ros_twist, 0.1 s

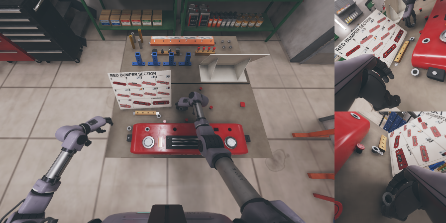R 573 -114 19, 1 2 -100, 35 94 2, 33, tips 15 23 125, 23 70 126, 5 72 125, -11 40 66, -27 37 60. L 391 390 143, 2 -1 -100, -81 58 -2, 40, tips 15 -19 125, 23 -74 126, 5 -74 126, -11 -40 66, -27 -38 59. Base. Head 0 69. Camera 216 0 875, 36 0 -93, 0 -100 0

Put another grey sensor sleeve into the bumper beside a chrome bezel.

right_twist: {linear: {x: 0.000, y: 0.000, z: 0.000}, angular: {x: 0.00, y: 0.00, z: 0.00}}
right_gripper: {position: 0.021}
right_thumb: {thumb_x: 0.000, thumb_y: -0.031, thumb_z: 0.000}
right_index: {index_x: 0.000, index_y: 0.000, index_z: 0.000}
right_middle: {middle_x: 0.000, middle_y: 0.000, middle_z: 0.000}
right_ring: {ring_x: 0.000, ring_y: 0.000, ring_z: 0.000}
right_little: {little_x: 0.000, little_y: 0.000, little_z: 0.000}
left_twist: {linear: {x: 0.000, y: 0.000, z: 0.000}, angular: {x: 0.00, y: 0.00, z: 0.00}}
left_gripper: {position: 0.040}
left_thumb: {thumb_x: 0.000, thumb_y: 0.000, thumb_z: 0.000}
left_index: {index_x: 0.000, index_y: 0.000, index_z: 0.000}
left_middle: {middle_x: 0.000, middle_y: 0.000, middle_z: 0.000}
left_ring: {ring_x: 0.000, ring_y: 0.000, ring_z: 0.000}
left_little: {little_x: 0.000, little_y: 0.000, little_z: 0.000}
cmd_vel: {linear: {x: 0.000, y: 0.000}, angular: {z: 0.00}}
head: {pan: 0.00, tilt: 0.00}
